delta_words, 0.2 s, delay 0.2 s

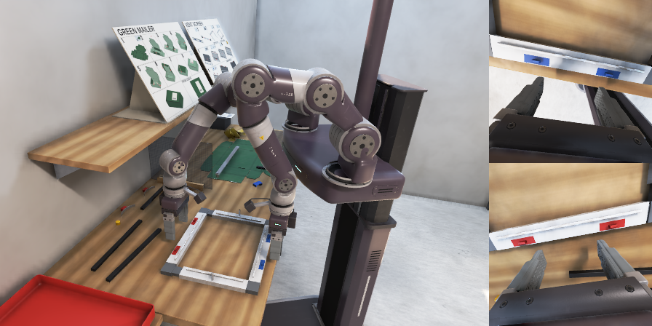R -186 639 837, 0 100 0, -23 0 -97, 86. L 123 637 763, 1 100 0, 22 0 97, 86. Base. Camera 681, 2 44 90, 100 -4 0

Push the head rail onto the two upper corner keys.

R right 2 down 21 away 1 L left 9 down 20 away 2 cw 1 B500500500
